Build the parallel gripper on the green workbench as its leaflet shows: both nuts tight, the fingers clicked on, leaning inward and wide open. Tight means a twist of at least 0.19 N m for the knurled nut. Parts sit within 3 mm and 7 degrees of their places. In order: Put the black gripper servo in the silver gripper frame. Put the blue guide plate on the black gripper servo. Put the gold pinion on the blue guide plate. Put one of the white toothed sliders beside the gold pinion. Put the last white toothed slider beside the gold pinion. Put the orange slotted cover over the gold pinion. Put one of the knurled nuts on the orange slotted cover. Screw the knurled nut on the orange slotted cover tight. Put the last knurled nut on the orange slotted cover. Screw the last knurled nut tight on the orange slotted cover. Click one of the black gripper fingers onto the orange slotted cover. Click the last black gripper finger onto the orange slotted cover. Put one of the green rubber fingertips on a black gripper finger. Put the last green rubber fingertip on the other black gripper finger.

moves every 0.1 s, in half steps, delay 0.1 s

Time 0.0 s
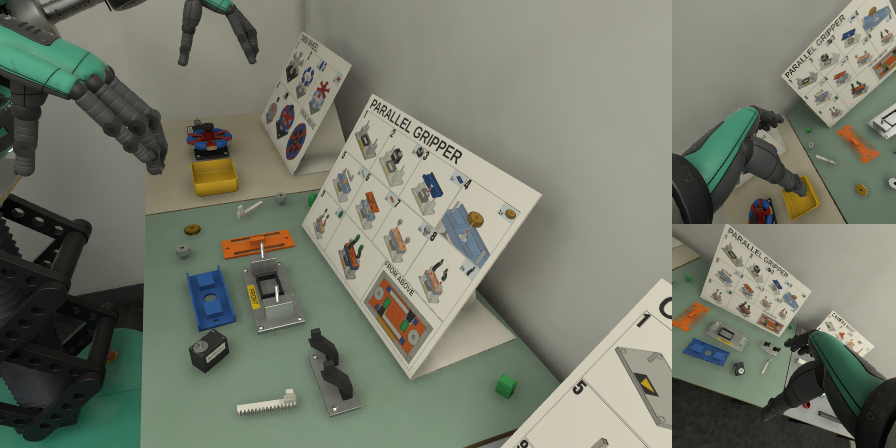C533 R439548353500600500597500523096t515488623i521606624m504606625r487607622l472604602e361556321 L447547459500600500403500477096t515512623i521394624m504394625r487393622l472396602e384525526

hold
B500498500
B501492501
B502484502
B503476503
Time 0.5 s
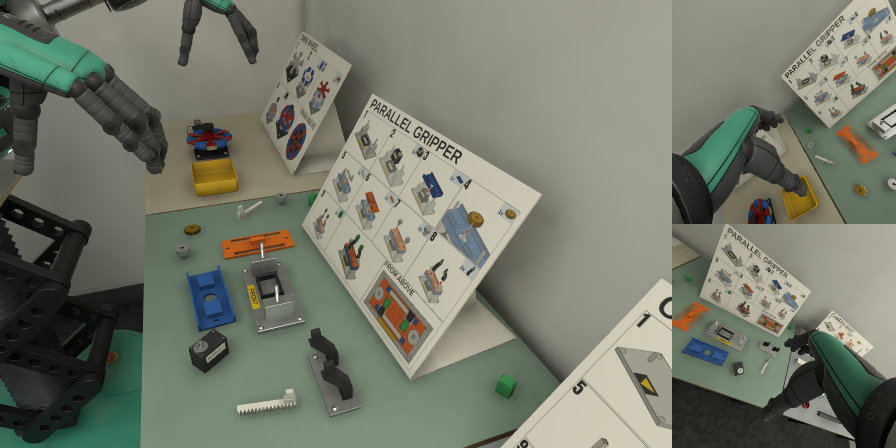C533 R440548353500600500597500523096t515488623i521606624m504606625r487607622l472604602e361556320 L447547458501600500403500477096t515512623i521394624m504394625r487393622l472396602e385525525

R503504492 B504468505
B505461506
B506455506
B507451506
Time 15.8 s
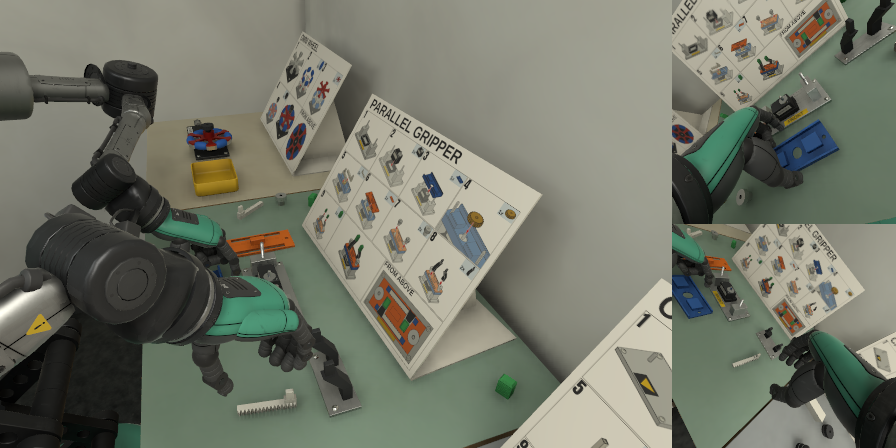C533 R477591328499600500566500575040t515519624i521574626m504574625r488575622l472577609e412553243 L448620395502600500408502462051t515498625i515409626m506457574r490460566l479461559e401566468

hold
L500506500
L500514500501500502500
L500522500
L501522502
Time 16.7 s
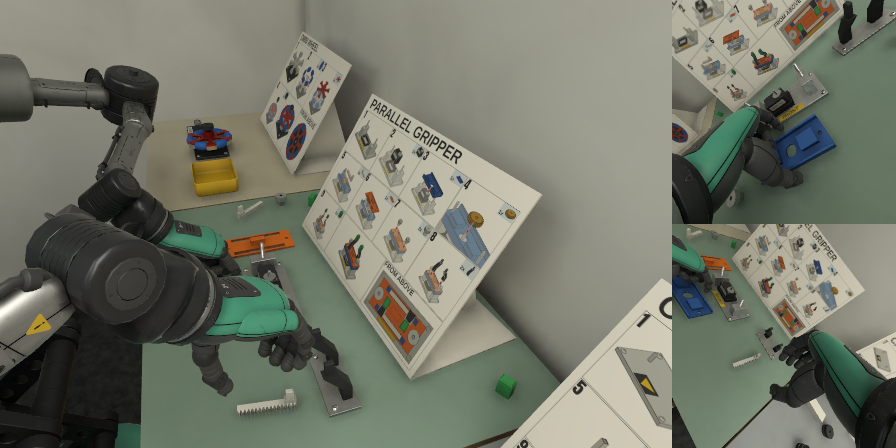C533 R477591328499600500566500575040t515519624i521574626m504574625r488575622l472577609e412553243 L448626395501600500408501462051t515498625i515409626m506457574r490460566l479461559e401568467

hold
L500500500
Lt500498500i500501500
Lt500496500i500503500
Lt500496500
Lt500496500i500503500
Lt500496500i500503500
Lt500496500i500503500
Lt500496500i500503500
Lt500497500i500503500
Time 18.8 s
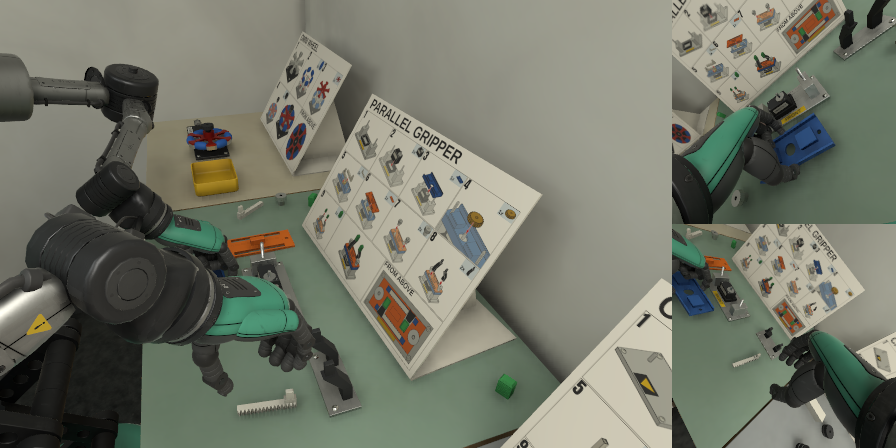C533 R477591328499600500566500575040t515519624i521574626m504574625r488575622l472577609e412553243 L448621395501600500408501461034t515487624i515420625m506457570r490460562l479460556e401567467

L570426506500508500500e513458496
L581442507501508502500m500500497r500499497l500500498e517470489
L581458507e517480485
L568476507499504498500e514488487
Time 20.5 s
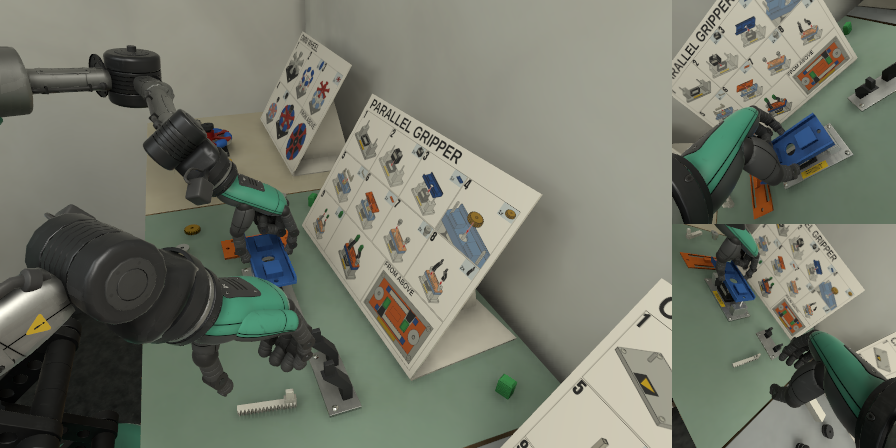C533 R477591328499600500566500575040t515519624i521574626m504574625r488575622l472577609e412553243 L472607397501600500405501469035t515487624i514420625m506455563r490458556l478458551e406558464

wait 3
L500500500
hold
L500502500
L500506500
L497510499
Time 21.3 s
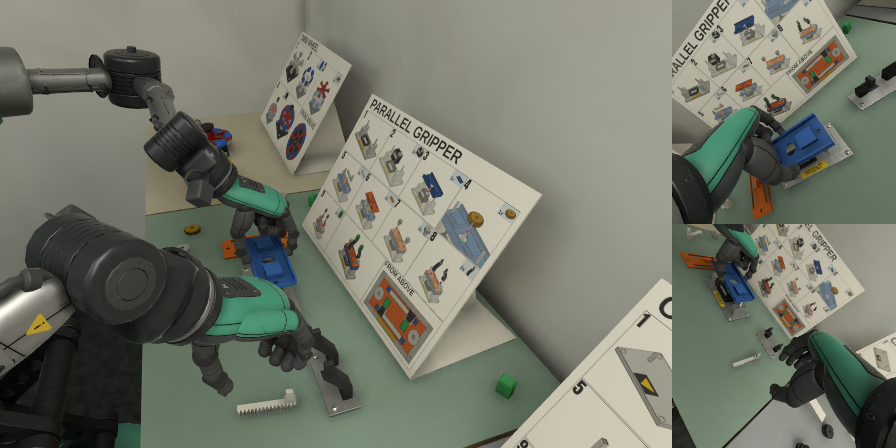C533 R477591328499600500566500575040t515519624i521574626m504574625r488575622l472577609e412553243 L473607397501600500405501469035t515487624i514420625m506455563r490458556l478458551e406559464

L497510499
L500510500
L500510500
L500510500
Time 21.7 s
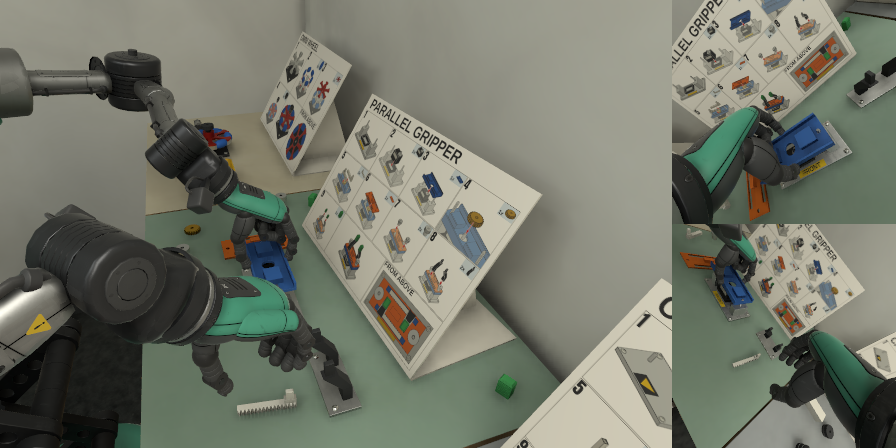C533 R477591328499600500566500575040t515519624i521574626m504574625r488575622l472577609e412553243 L472610397501600500405501469035t515487624i514420625m506455563r490458556l478458551e406560464

L500510500
L500510500t500477496r500499500
L498510501
L498512501
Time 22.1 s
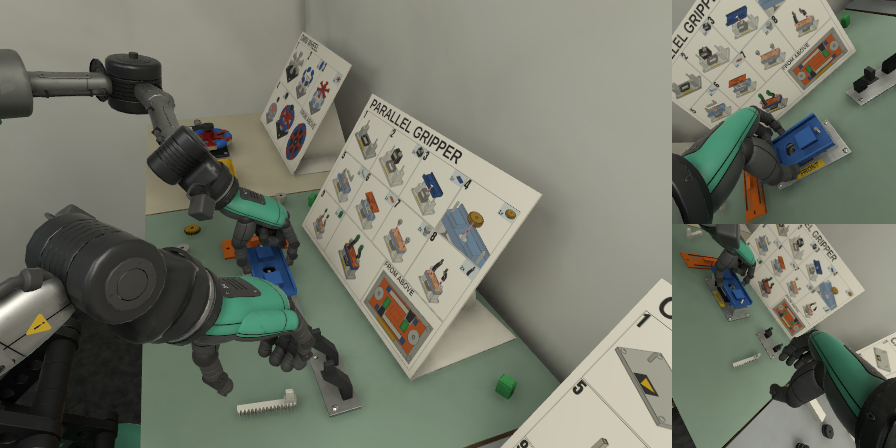C533 R477591328499600500566500575040t515519624i521574626m504574625r488575622l472577609e412553243 L472612397501600500405501469034t515487624i515420625m506455563r490457556l478458551e406561464

L500512500
L500510500498502501500
L500506500498508501500
L500502500500514500500
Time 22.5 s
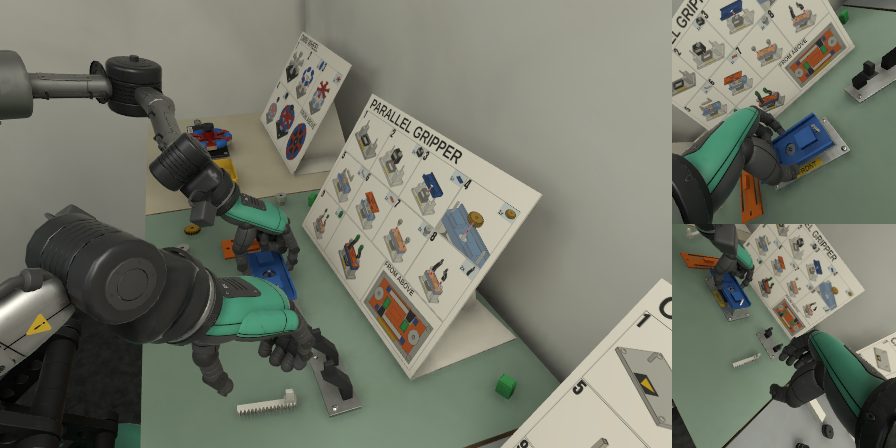C533 R477591328499600500566500575040t515519624i521574626m504574625r488575622l472577609e412553243 L472615397500600500405500470034t515487624i514420625m506455563r490457556l478458551e405562464

L498502501500512500500
L498504501499508498500
hold
hold
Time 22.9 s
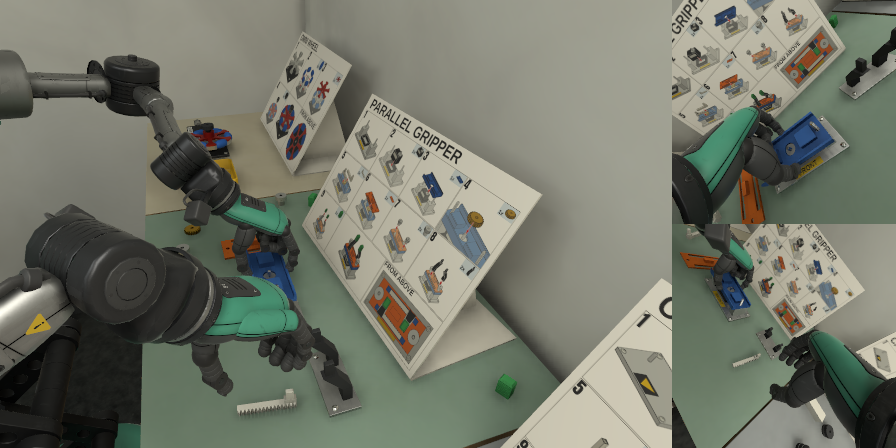C533 R477591328499600500566500575040t515519624i521574626m504574625r488575622l472577609e412553243 L472615397501600499403501477034t517487624i513420625m506455563r490457556l478458551e404563465

L499502498501500502500t497477496i504523496
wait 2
L500500500500500500500
Lt496477496
hold
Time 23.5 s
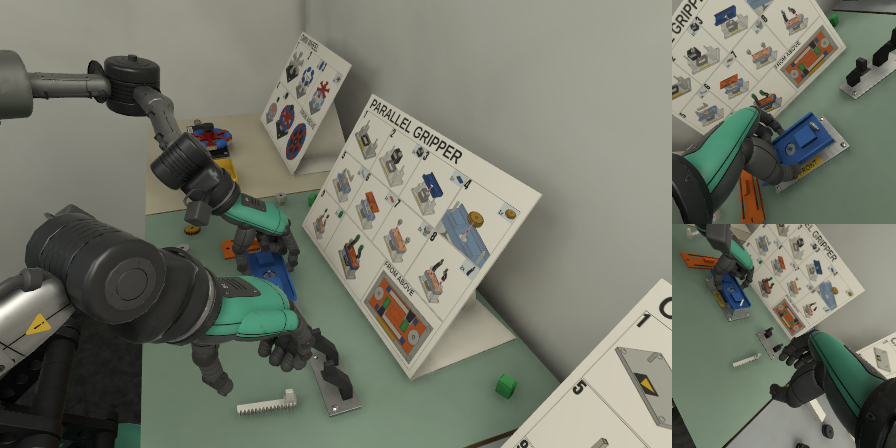C533 R477591328499600500566500575040t515519624i521574626m504574625r488575622l472577609e412553243 L472615397501600500403501476034t517487624i514420625m506455563r490457556l478458551e404563465

hold
L500500500500500500500
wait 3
Lt496481497i503520497
Lt498492499i501508499
L499502498500504500500t500501500i500499500
L499504498t500501500i500499500
Lt500502500i500499500
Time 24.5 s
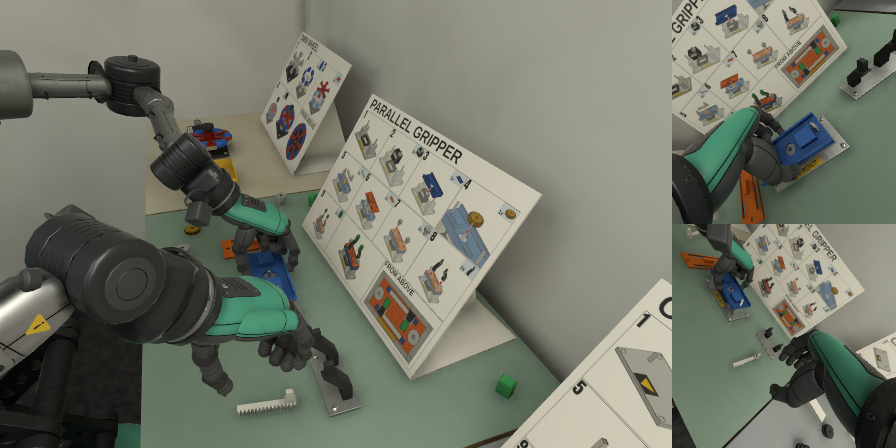C533 R477591328499600500566500575040t515519624i521574626m504574625r488575622l472577609e412553243 L472615397501600500403501476036t516488624i514419625m506455563r490457556l478458551e404563465

Lt500502500i500499500
Lt500505500i500496500m500500501
Lt499505500i501494500m500501505r500501502l500500503
Li501496500m500501506r500502506l501502505
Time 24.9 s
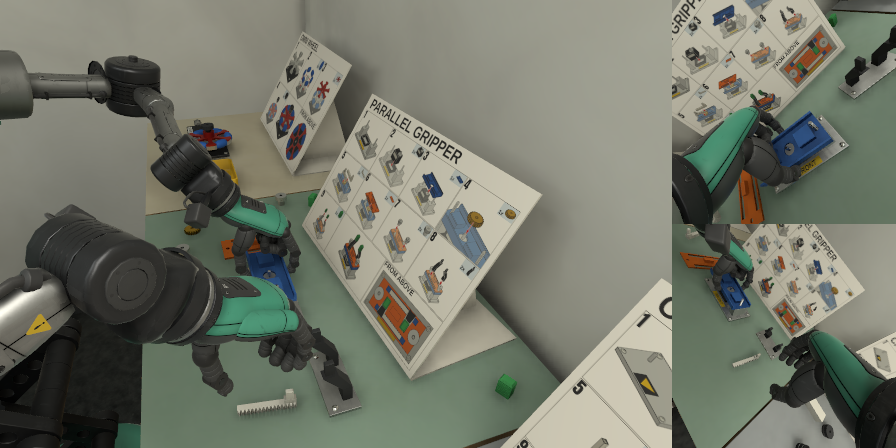C533 R477591328499600500566500575040t515519624i521574626m504574625r488575622l472577609e412553243 L472616397501600500403501477040t516491624i514416625m506455563r490457556l478458551e404563465

Lt499501500i501499500m500500506r500501504l501502506
Lm500500506r500503504l500501503
Lm500501505r500502504l500500502
Ll500500502
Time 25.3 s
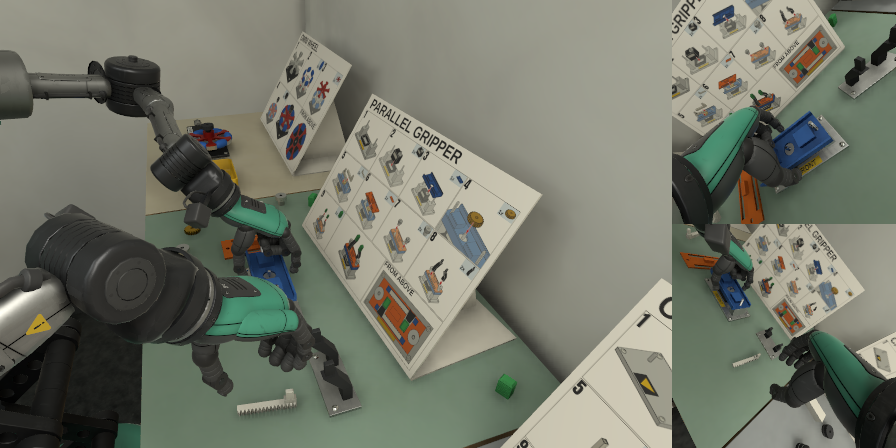C533 R477591328499600500566500575040t515519624i521574626m504574625r488575622l472577609e412553243 L472616397501600500403501477045t515494624i515412625m506456570r490459561l478460557e404563465

hold
Lm500500501r500499502
L500498500
L500496500l501501501
L500484500
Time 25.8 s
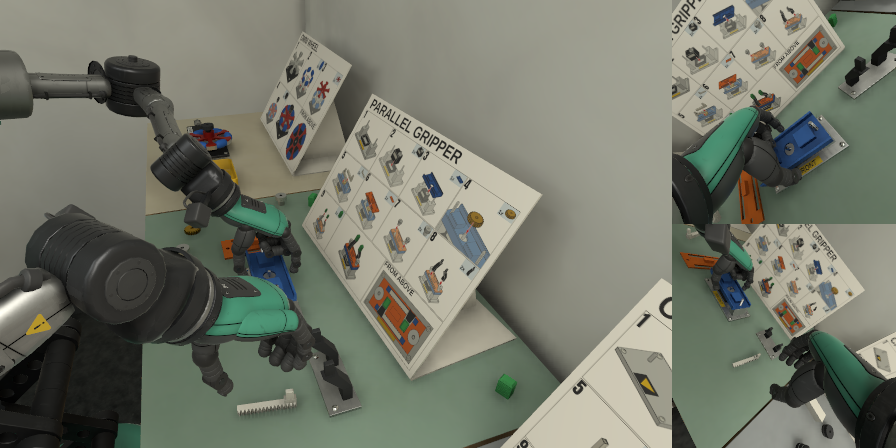C533 R477591328499600500566500575040t515519624i521574626m504574625r488575622l472577609e412553243 L472615397501600500403501477044t515494624i515412625m506457574r490460566l478460559e404563465

L498472501
L498468501
L500472500
L500482500
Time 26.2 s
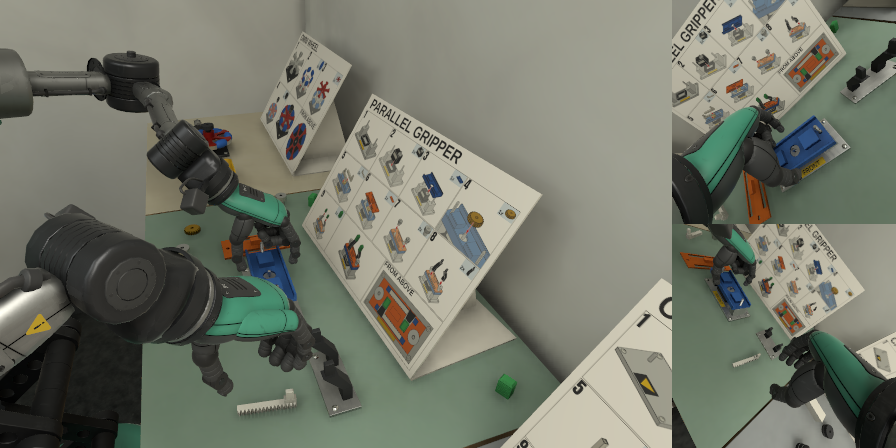C533 R477591328499600500566500575040t515519624i521574626m504574625r488575622l472577609e412553243 L472610397501600500403501477044t515494624i515412625m506457574r490460566l479461559e404561466

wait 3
Lt500501500i500498500
Lt500506501i500493501
Lt500513500i500487500
Lt500515498i500486498
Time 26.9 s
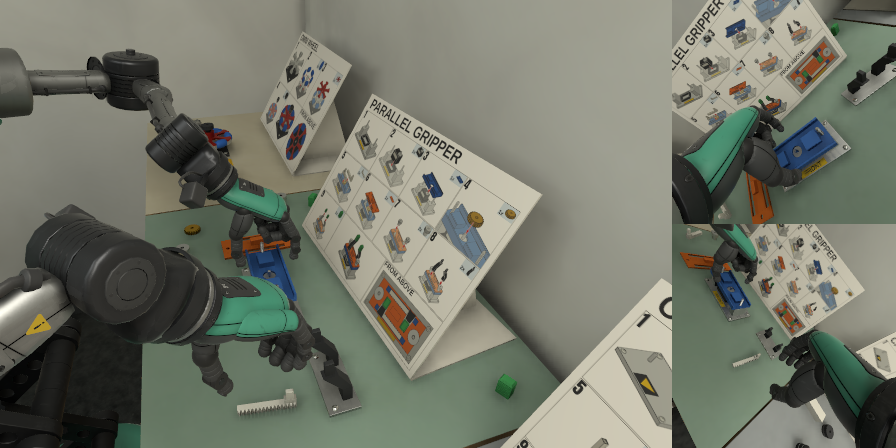C533 R477591328499600500566500575040t515519624i521574626m504574625r488575622l472577609e412553243 L472609397501600500403501477048t515496625i515409626m506457574r490460566l479461559e404560466

Lt500512498i500490498
hold
L500498500
hold
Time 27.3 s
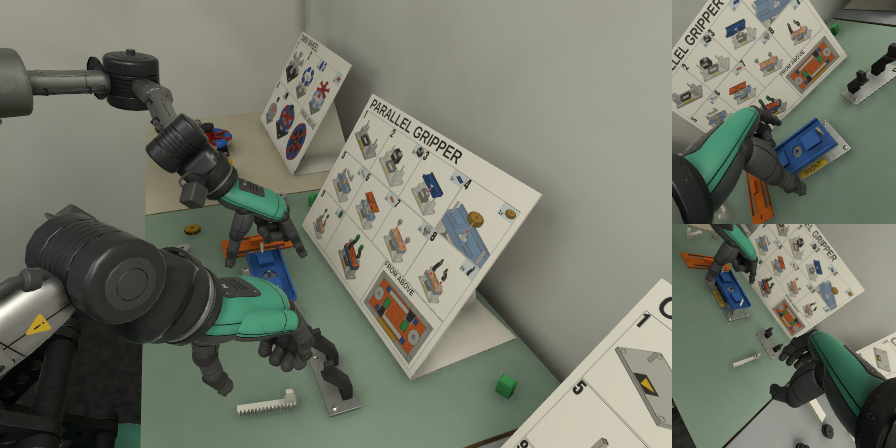C533 R477591328499600500566500575040t515519624i521574626m504574625r488575622l472577609e412553243 L472609397501600500403501477071t515512623i515395624m506457574r490460566l479461559e404560466

hold
hold
L500500500
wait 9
L489490510500504500500t500497501i500509502
L477484525500508500500t500492502i500514502
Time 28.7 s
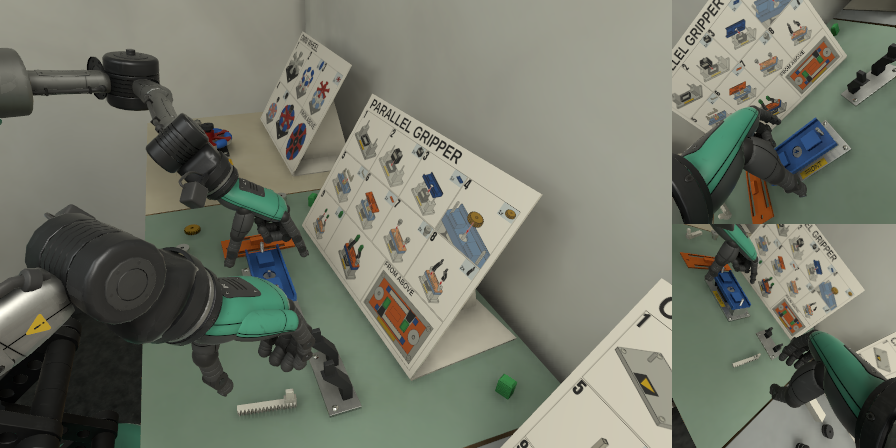C533 R477591328499600500566500575040t515519624i521574626m504574625r488575622l472577609e412553243 L472608397501600500403501477072t515512623i515395624m506457574r490460566l479461559e404560465

L458492545500518500500t500489501i500516497
L439502563499526498500t500488500i500512492e413490572
L431512574497534499500t500491498i501511485e388490577
L428520575498540501500t500491493i501511486e373492569
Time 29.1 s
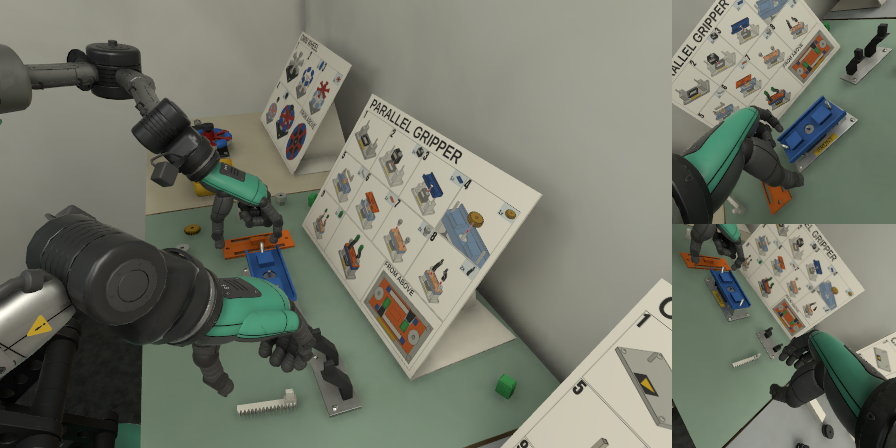C533 R477591328499600500566500575040t515519624i521574626m504574625r488575622l472577609e412553243 L462607408502600500400502492048t515499624i515415619m506457574r490460566l479461559e392559476

L428526575501542502500t500488486i500504493e368492553
L431526574500542500500t501489485i501503497e365486539
L431530574500542500500t500492492i500499499
L431532574498542501500t500499503i501505498m500500499r500500499l500500499
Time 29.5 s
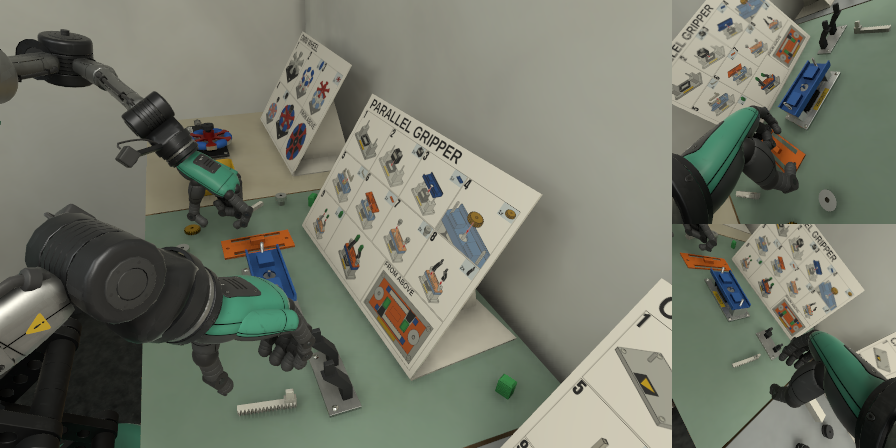C533 R477591328499600500566500575040t515519624i521574626m504574625r488575622l472577609e412553243 L448612422502600500402502520032t516486612i516422609m506457574r490460566l479461559e364556488

L433532573498540501500t499503501i500501499m499500500r500500501l500500501
L439534570500534500500t499501500i500502500r500499500l500500501
L448534561500526500500t500494496i501505499m500500498r500499498l500500499
L457532548500518500500t501488496i502510497m501500497r500500497l501500497
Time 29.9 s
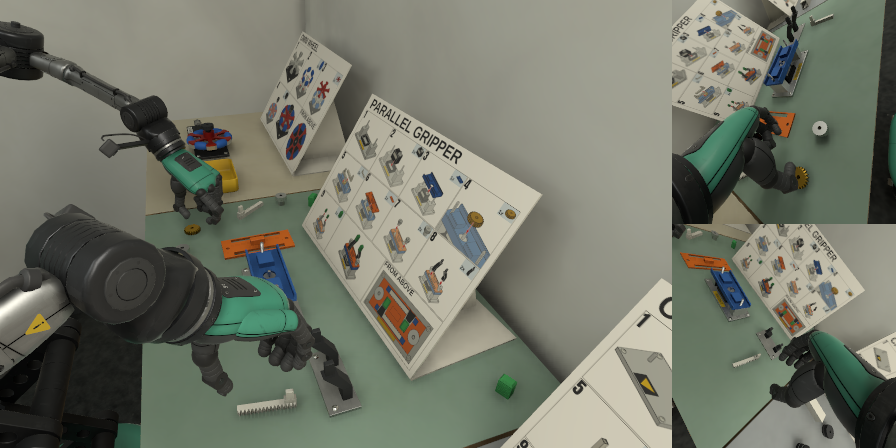C533 R477591328499600500566500575040t515519624i521574626m504574625r488575622l472577609e412553243 L432620439502600499413502549029t515485611i516425607m506457574r490460566l479461560e339553489

L471528532500510500500t501501497i500498500m501500501r500500501l501500500
L485522519501506502500t501502498m500500502r500500502l500500501
L494514505r500500502
hold
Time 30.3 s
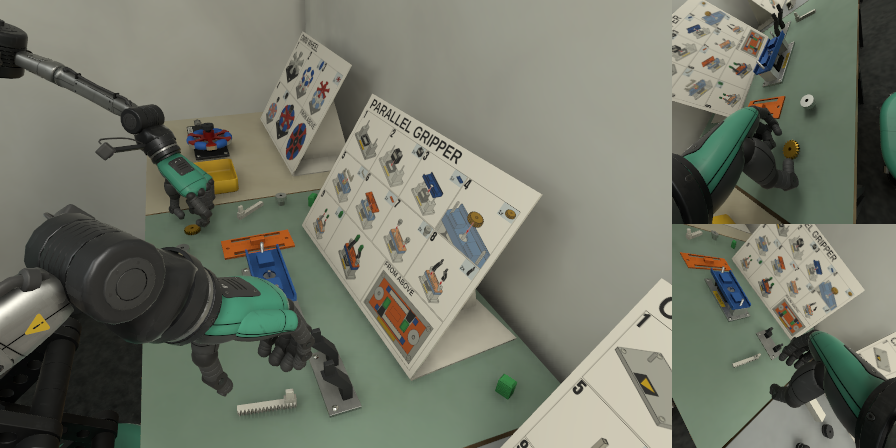C533 R477591328499600500566500575040t515519624i521574626m504574625r488575622l472577609e412553243 L427626445502600499417502555026t516482607i517426607m506457574r490460566l479461559e332552487

L500500500
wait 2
L500502500
L501506497
L501508497498500501500
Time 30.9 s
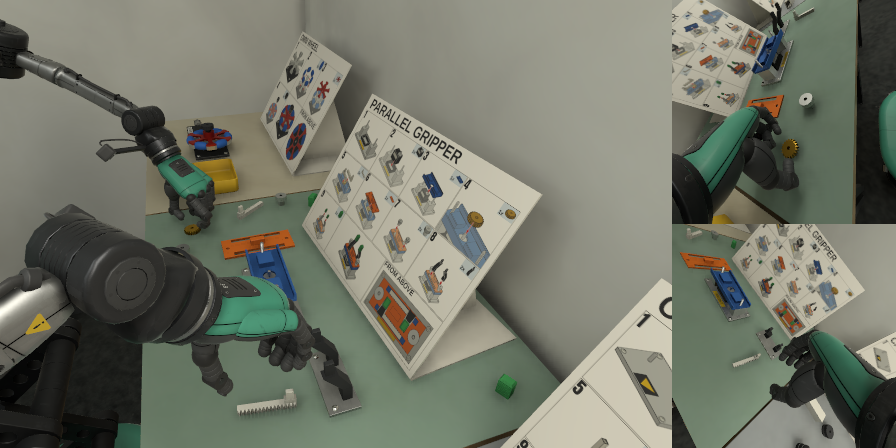C533 R477591328499600500566500575040t515519624i521574626m504574625r488575622l472577609e412553243 L427626445502600499417502555026t517482607i517425607m506457574r490460566l478461559e332552487

L501510497
L500510500
L500508500
L500508500
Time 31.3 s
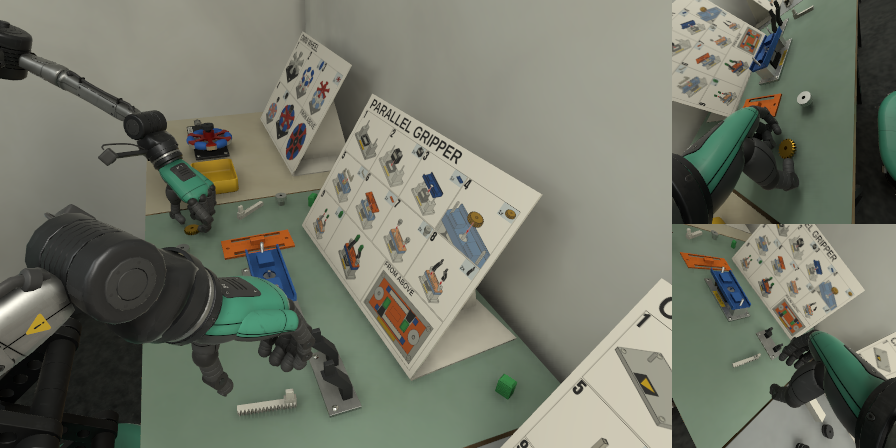C533 R477591328499600500566500575040t515519624i521574626m504574625r488575622l472577609e412553243 L427629445501600498417502555026t517482607i517425607m506457574r490460566l478461559e333552488

L500508500
L500508500
L500508500
L500506500
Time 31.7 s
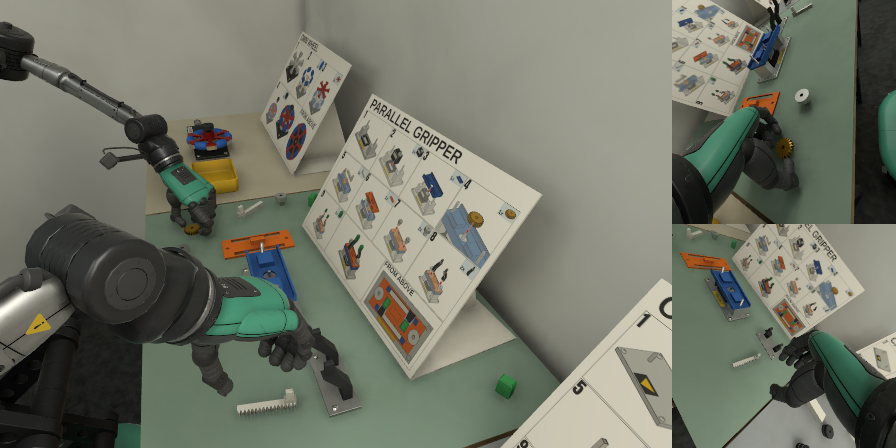C533 R477591328499600500566500575040t515519624i521574626m504574625r488575622l472577609e412553243 L427630445501600498417502555026t517482607i517425607m506457574r490460566l478461559e334553488

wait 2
Lt500497500i500502501
Lt500495500i500505501
Li500505500
Li500505500
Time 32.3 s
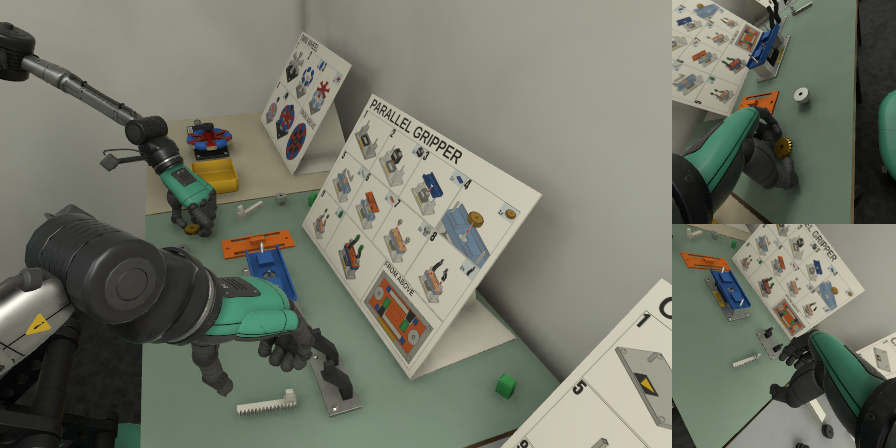C533 R477591328499600500566500575040t515519624i521574626m504574625r488575622l472577609e412553243 L427631445501600498417502555024t517480607i517426608m506457574r490460566l478461559e334553488

Li501505500
Li500505500
Lt500501499i500501499
Lt500498499i500502499m500500499r500500499l500500499
L500498500t500495498i500503498m500500497r500500497l501500497
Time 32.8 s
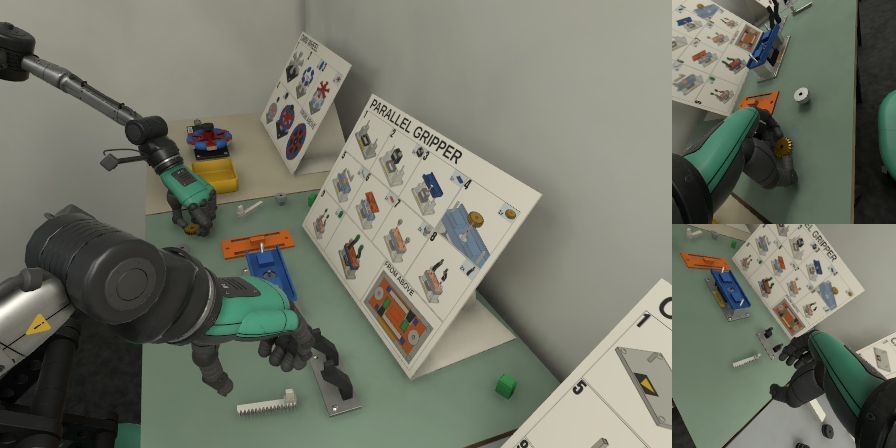C533 R477591328499600500566500575040t515519624i521574626m504574625r488575622l472577609e412553243 L427631445501600498417502555018t517478607i517432608m506457574r490460566l478461559e334553488

L502482499t500496499
L506462495500498500500t501495499i501505498m500500497r500500497l501499497
L523444475500494500500m500500497r500500497
L544434454500492500500m500500497r500500497l500500498
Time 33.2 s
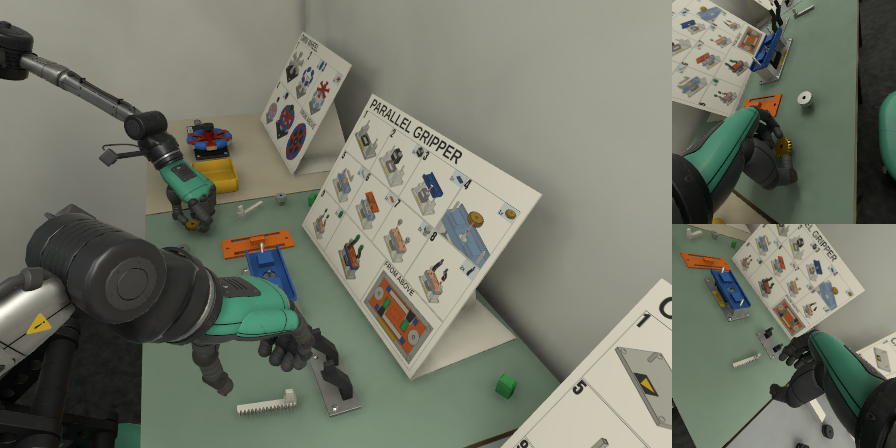C533 R477591328499600500566500575040t515519624i521574626m504574625r488575622l472577609e412553243 L428629444501600498417502555016t517476606i517432607m506457571r490460563l479461557e334552488

L562440436500488500500i501506499m500500497r500500497l500500498
L574452424500486500500m500500497r500500497l500500498e602512508
L579464417500486500500e619508502
L581472416500484500500m500500497r500499498l500499498
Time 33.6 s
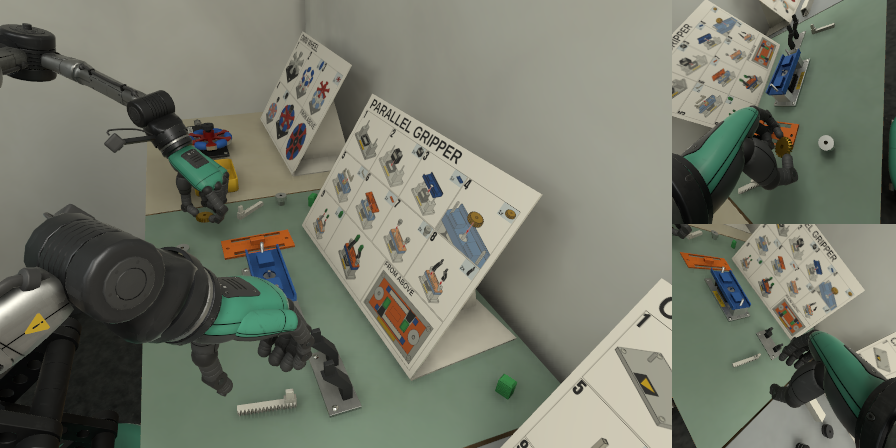C533 R477591328499600500566500575040t515519624i521574626m504574625r488575622l472577609e412553243 L440615431501600498412502548016t518476607i517433608m506456567r490460559l479460554e349554490

L580478414499482498500
L580484414499484498500
L577492416499486498500m500499498r499499499l500499499
L572500420499488498500
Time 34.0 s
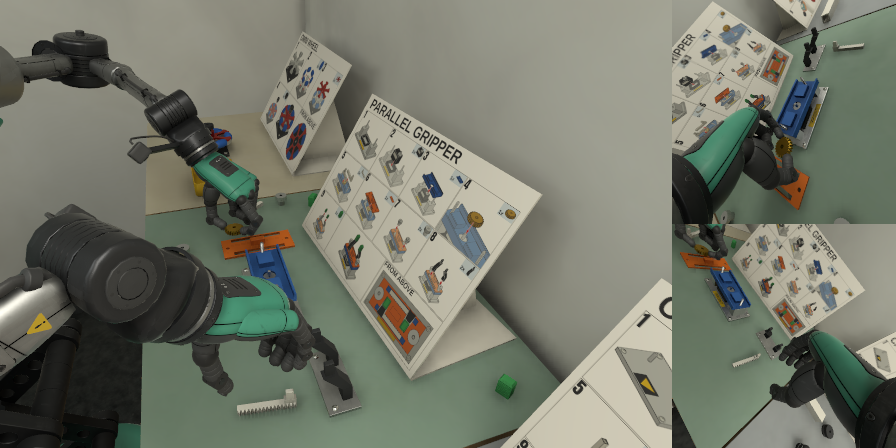C533 R477591328499600500566500575040t515519624i521574626m504574625r488575622l472577609e412553243 L458610413501600498407502537016t518475607i517433608m506456564r490459557l478459552e376557485

L561510433501490497500
L546518449502494499500t499496498i501506497r500499499e561508457
L528522471500496500500
L512522488
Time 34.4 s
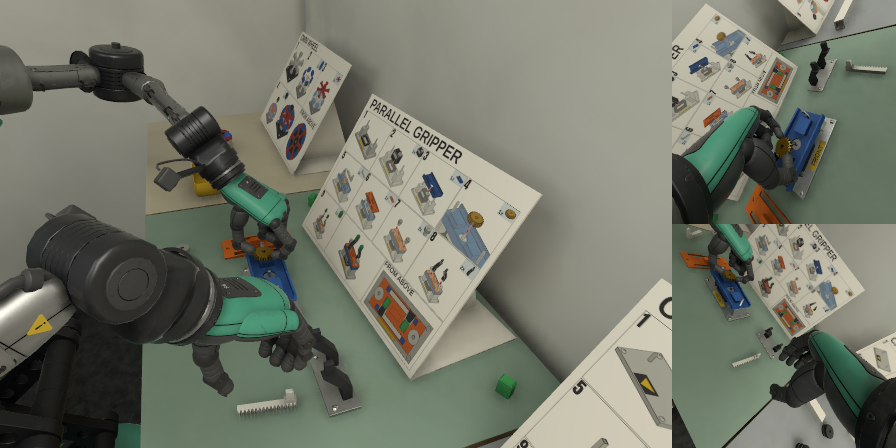C533 R477591328499600500566500575040t515519624i521574626m504574625r488575622l472577609e412553243 L472612398501600499405502530017t518475607i517433608m506455563r490458557l478458551e395559474

L501516497
hold
Lt500498498i501504498m500500501
Lt499499499i500503499m500500502r500500502l501501502
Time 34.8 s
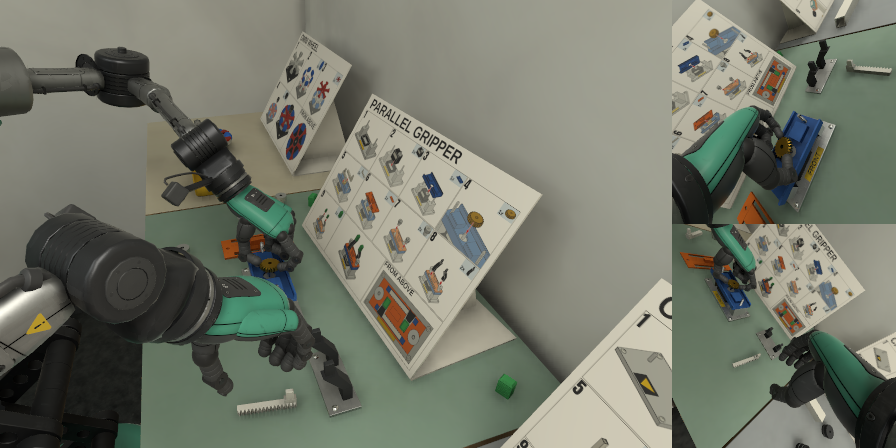C533 R477591328499600500566500575040t515519624i521574626m504574625r488575622l472577609e412553243 L473615396501600498404502529017t517475607i517433608m506455563r490458556l478458551e397561472

L500500500t500499499m500500504
Lr500501503l501501503
Lm500501503
hold
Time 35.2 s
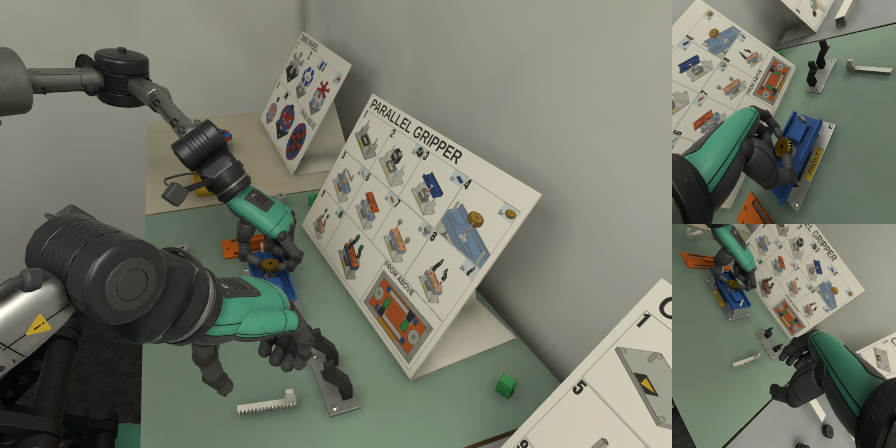C533 R477591328499600500566500575040t515519624i521574626m504574625r488575622l472577609e412553243 L473615396502600498404502529017t517475607i517432608m506455566r490458558l479459553e397561472

hold
L498504501505500496500
L496508502508502494500
L496506500
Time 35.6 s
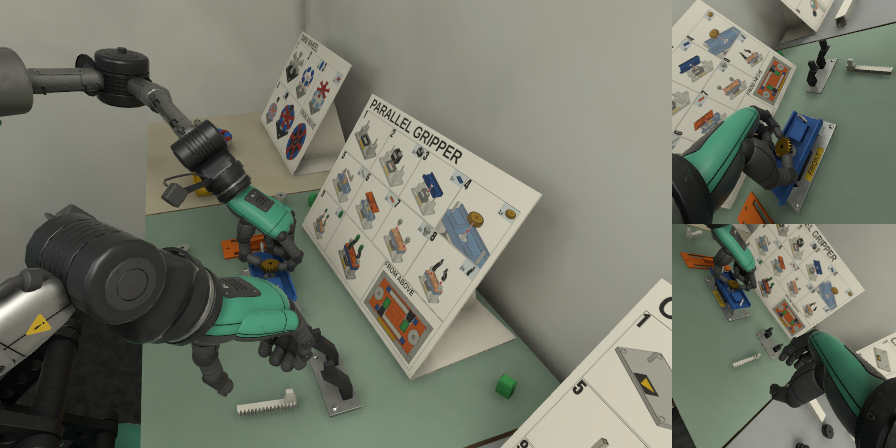C533 R477591328499600500566500575040t515519624i521574626m504574625r488575622l472577609e412553243 L473615396502600499404502529016t517475607i517432608m506456568r490459560l479459554e397561472

L498502501502500499500
Li501504498
Lm500499499
Lt500498499
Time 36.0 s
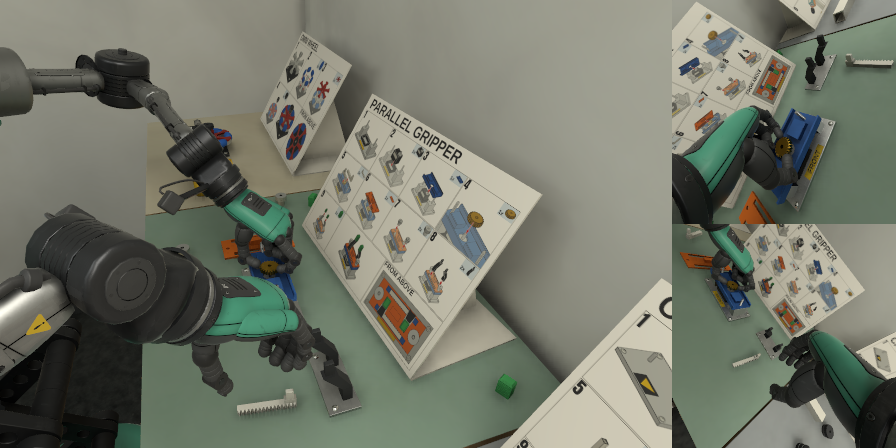C533 R477591328499600500566500575040t515519624i521574626m504574625r488575622l472577609e412553243 L473616397504600502405504530016t517476607i517432608m506456568r490459560l479459554e397561472

Lt499498499l500500499
hold
Lt499499499
L500498500502500499500l500500501
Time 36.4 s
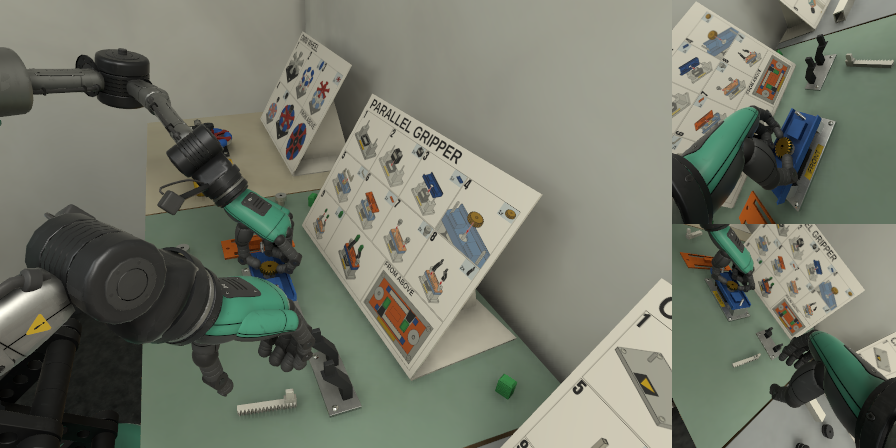C533 R477591328499600500566500575040t515519624i521574626m504574625r488575622l472577609e412553243 L473616397504600502405504530017t517476607i517432608m506456567r490459560l479459554e397561472

L499498498505500497500m500501501
L496498497509500496500i500503499r500500501
hold
L500500500
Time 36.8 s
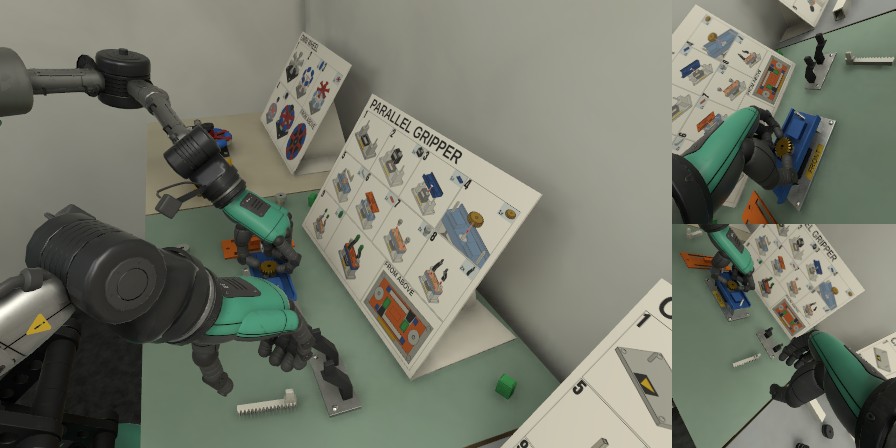C533 R477591328499600500566500575040t515519624i521574626m504574625r488575622l472577609e412553243 L473616397506600505405504530017t517476607i517433608m506456567r490459560l478459554e398561472

L500502500
L500504500
hold
hold
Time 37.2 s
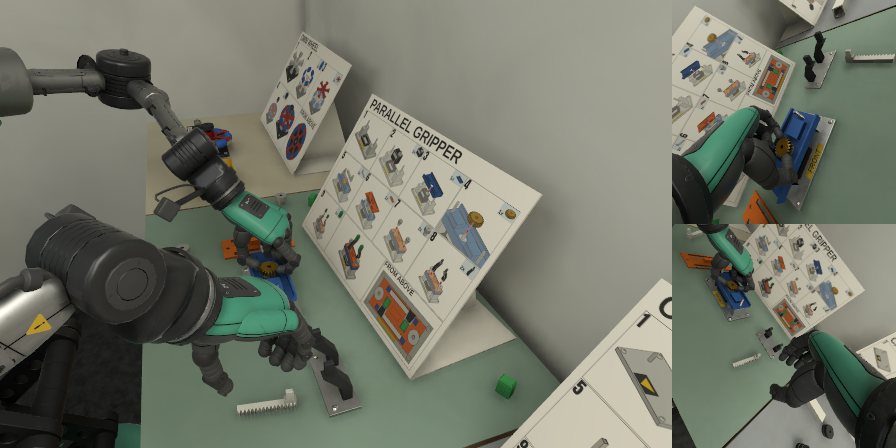C533 R477591328499600500566500575040t515519624i521574626m504574625r488575622l472577609e412553243 L473617397507600506405504530016t517476607i517432608m506456568r490459560l478459555e398561472

hold
L500500500498500496500
L499500498496498493500
L497500499496498495500
